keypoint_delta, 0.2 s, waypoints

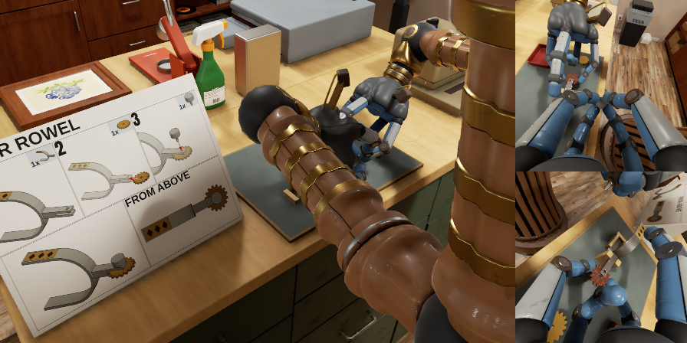R 196 612 839, -54 69 -47, -66 0 75, 37, tips 0 -29 180, 109 0 179, 0 28 179, 26 0 113. L 181 530 704, 59 64 49, 78 -62 -11, 15, tips 0 18 179, 17 0 179, 0 -17 178, -18 0 179. Camera 1572, 0 62 78, 100 0 0

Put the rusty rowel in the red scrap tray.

R523499520492500509510500487t500511495i500500500m500486493r500500501 L500500501489510501512492498t500491495i485502491m500513492r516502491
